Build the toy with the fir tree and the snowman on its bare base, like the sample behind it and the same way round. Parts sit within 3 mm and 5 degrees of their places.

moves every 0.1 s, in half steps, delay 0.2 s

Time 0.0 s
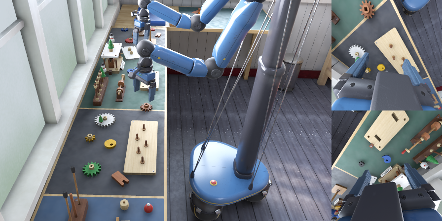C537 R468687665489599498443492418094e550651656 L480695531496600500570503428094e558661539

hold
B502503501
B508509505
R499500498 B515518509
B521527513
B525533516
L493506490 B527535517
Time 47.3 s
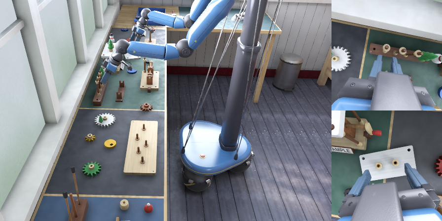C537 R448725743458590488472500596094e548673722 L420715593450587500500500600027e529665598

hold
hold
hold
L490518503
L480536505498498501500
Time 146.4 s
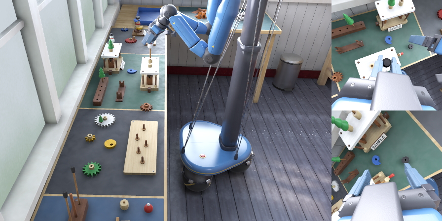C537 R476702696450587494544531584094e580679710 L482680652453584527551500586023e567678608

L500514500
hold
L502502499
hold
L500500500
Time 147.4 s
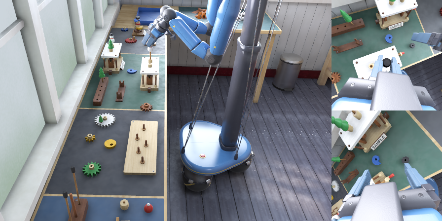C537 R476702696450587494544531584094e580679710 L482686652454584527551500586023e570679606

L500532500
L500522500
L500512500
hold
hold
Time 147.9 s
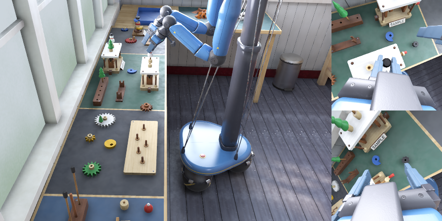C537 R476702696450587494544531584094e580679710 L482695652453584527551500586023e574679604

hold
L500500500500500500515
hold
hold
hold
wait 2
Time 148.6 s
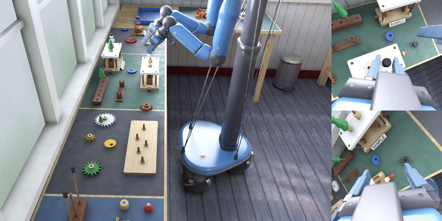C537 R476702696450587494544531584094e580679710 L482695652453584527551500586038e575679604

L502496499
L512478492
L519458484
L502448477500498500500
L475448470500494500518
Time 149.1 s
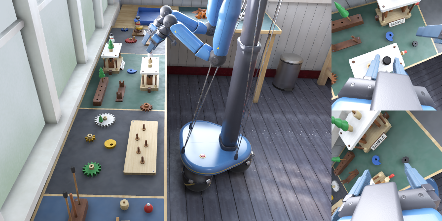C537 R476702696450587494544531584094e580679710 L484692651453584527551500586038e575679604

L442460466500490500500
L416476465499490498500
L406490465499490498500
L404496466500488500500
L408498465500488500500
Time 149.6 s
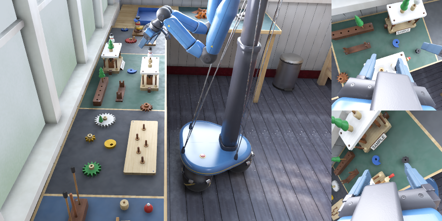C537 R476702696450587494544531584094e580679710 L470681642452584524545500589056e563678607

L409500464500486500500
L410510465501486502500
L411524467499488503500
L418544468498488501500
L429562472500486500500
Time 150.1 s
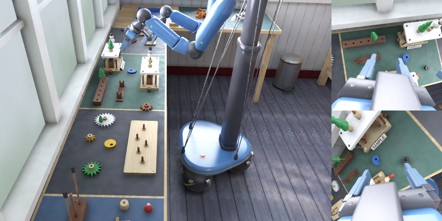C537 R476702696450587494544531584094e580679710 L444683632450584519534499594056e544672609

L440576478501486502500
L449582482499488503500
L454584487499490503500
L454580493501492502500
L462566500501494502500
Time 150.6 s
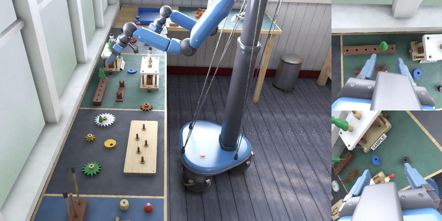C537 R476702696450587494544531584094e580679710 L426701626448584512523500597056e535668608

L475546503499496503500
L488524503
L499508503
hold
hold
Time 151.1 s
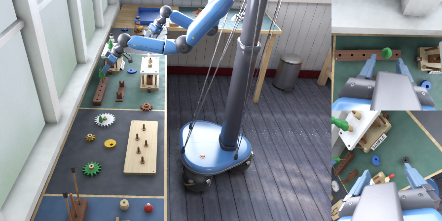C537 R476703696450587494544531584094e580679710 L418715625446584510519500598056e529664608

L488518503504498498500
L473538504505498497500
L469544504
L473540504
L480530505
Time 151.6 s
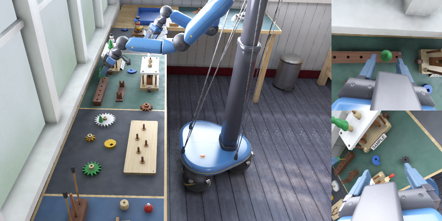C537 R476702696450587494544531584094e580679710 L415720626447584512518498598056e526662609

L488520503
L496510502
hold
hold
L500500500500500500478
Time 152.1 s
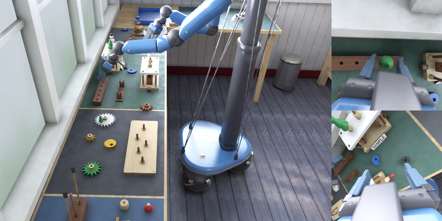C537 R476702696450587494544531584094e580679710 L411726627447584512518498598056e518655610

hold
hold
hold
hold
hold
hold
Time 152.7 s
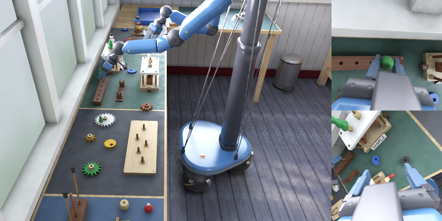C537 R476702696450587494544531584094e580679710 L411726627447584512518498598037e518655610

hold
L500476500
L504450500
L516438497500502500500
L535436494500506500500
L562444495500510500500
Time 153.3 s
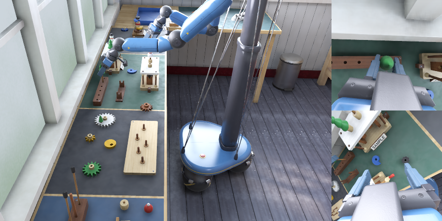C537 R476703696450587494544531584094e580679710 L412719627447584512518498598037e520657610

L586454499500512500500
L598458506499514498500
L599460517499514498500
L597460522498514501500
L597460522498516501500
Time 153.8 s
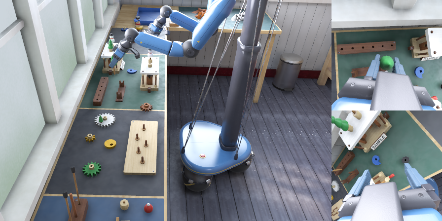C537 R476702696450587494544531584094e580679710 L432705627449584517528498596037e538669607

L596460520500516500500
L596460520499516498500
L599460521499516498500
L599460521500514500500
L596462520500512500500
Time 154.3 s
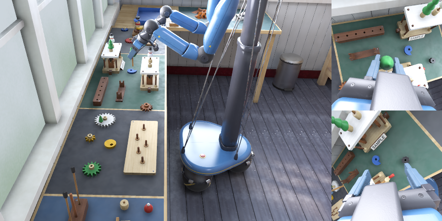C537 R476702696450587494544531584094e580679710 L459693632451584523541499591037e558677606

L589466519500512500500
L562494513500508500500
L529522506500504500500
L509522505
L501510502
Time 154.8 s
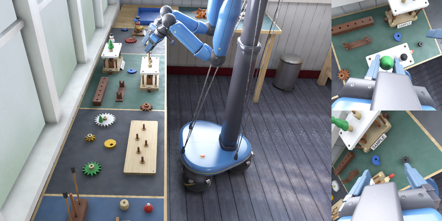C537 R476702696450587494544532584094e580679710 L481687637453584527550500587037e574679603

hold
hold
L502504499
L502512499501500502500
L499512498
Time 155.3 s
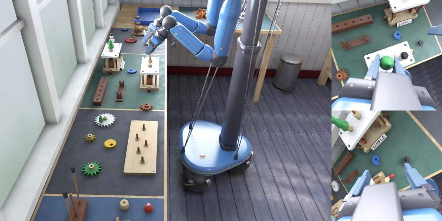C537 R476702696450587494544531584094e580679710 L482690637453584528550500586037e577679603

L499510498
L500512500
L503516501
hold
L500502500
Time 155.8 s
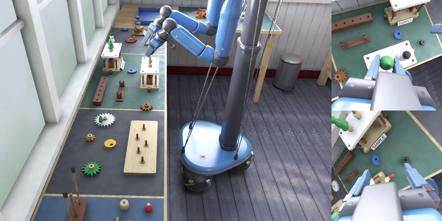C537 R476702696450587494544531584094e580679710 L482693637453583528550500586037e579679602

hold
hold
L500520500
L500542500
L502552499
L502550499
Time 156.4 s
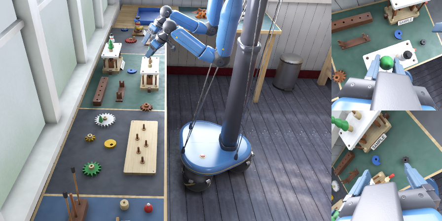C537 R476702696450587494544531584094e580679710 L482696637453583528550500586037e580679602

L500538500
L500526500
L502514499
hold
L500500500
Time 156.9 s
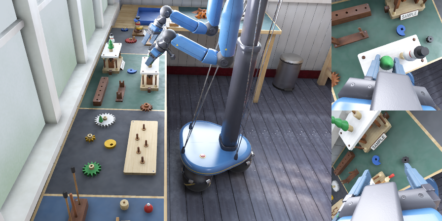C537 R476702696450587494544531584094e580679710 L482708637452583528550500586037e584679601

hold
hold
hold
hold
hold
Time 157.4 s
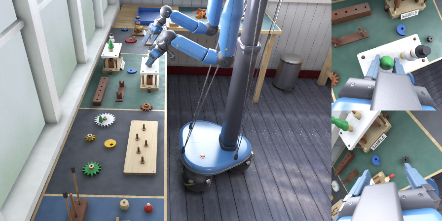C537 R476702696450587494544531584094e580679710 L482708637452583528550500586037e584679601

L500500500500500500514
hold
hold
hold
hold
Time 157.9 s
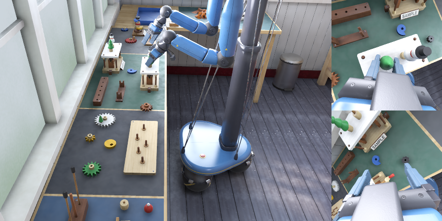C537 R476702696450587494544531584094e580679710 L482708637452583528550500586037e584679601

hold
L505490497
L518470491
L532450483
L545438474
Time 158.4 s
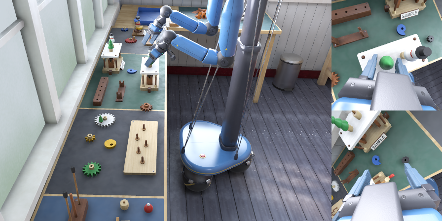C537 R476702696450587494544531584094e580679710 L482708637452583528550500586051e585679600

L557438466500500500540
L568446461500500500540
L566460462500500500540
L551474471500500500540
L532484483500500500540
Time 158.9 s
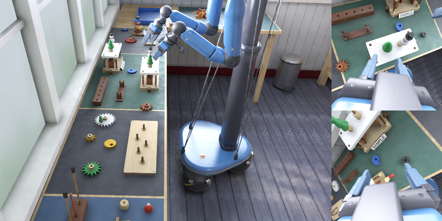C537 R476702696450587494544531584094e580679710 L496692629452583528550500586051e595678599

L512492492500500500532
hold
hold
L500500500
hold
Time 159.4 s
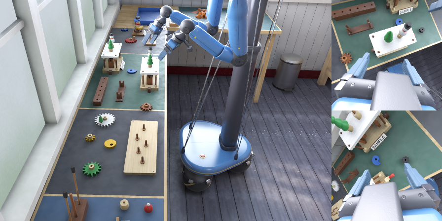C537 R476702696450587494544531584094e580679710 L503688624452583528550500586094e602676599

hold
hold
hold
hold
hold
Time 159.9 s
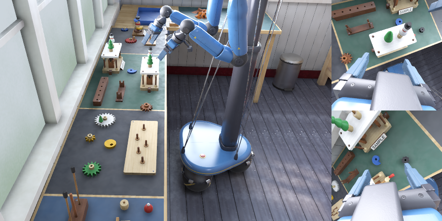C537 R476702696450587494544531584094e580679710 L503688624452583528550500586094e602676599

hold
hold
hold
hold
hold
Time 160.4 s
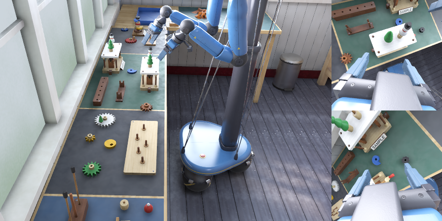C537 R476702696450587494544531584094e580679710 L503688624452583528550500586094e602676599

hold
hold
hold
hold
hold
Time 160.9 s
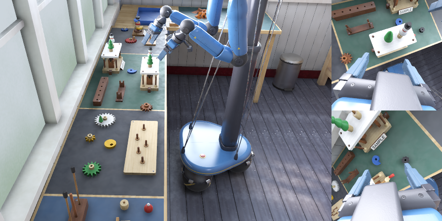C537 R476702696450587494544531584094e580679710 L503688624452583528550500586094e602676599

done
